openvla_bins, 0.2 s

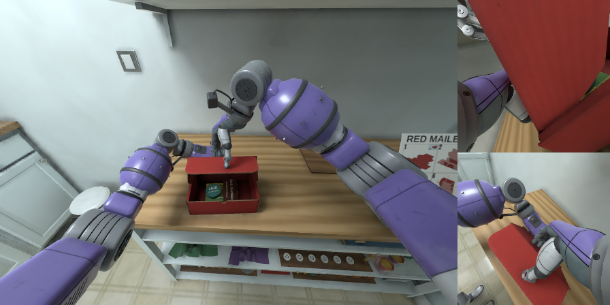R -23 16 444, -6 95 32, -41 -32 85, 67, tips 15 6 124, 21 88 126, 4 88 125, -13 88 121. L -50 63 625, 30 55 78, -95 21 22, 36, tips 15 -21 124, 21 -73 125, 4 -73 125, -13 -73 122. Base. Head -3 39. Camera 501, 0 -78 -63

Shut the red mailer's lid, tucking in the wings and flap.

128 134 129 138 126 133 177 128 128 128 128 128 128 128 128 128 128 128 128 128 128 128 128 128 128 97 128 128 128 128 128 128 128 128 128 128 128 128 128 128 128 128 128
